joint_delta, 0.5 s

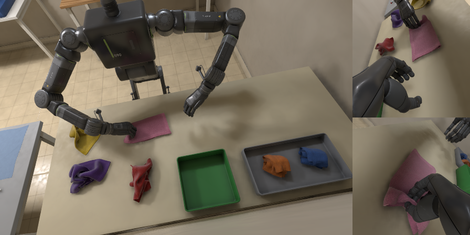R joints 48 43 -70 101 92 -59 -57, 362 -88 18, -1 7 -100, -17 98 7, 4, tips 18 43 121, 21 61 125, 4 61 124, -13 57 122, -27 59 110. L joints 50 83 -65 118 106 -50 -47, 341 292 118, 0 0 -100, -35 94 0, 46, tips 15 -16 124, 21 -77 125, 4 -78 125, -12 -78 122, -28 -80 110. Torso joints 325. Base. Camera 835 204 910, -50 -1 -87, 15 98 -10

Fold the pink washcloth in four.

R508498496511487495522496t501522490i499482493m501491497r500498500l500498500 L500500500500500500500501t500500500i500499500m500500500r500500500l500500500 B500500500
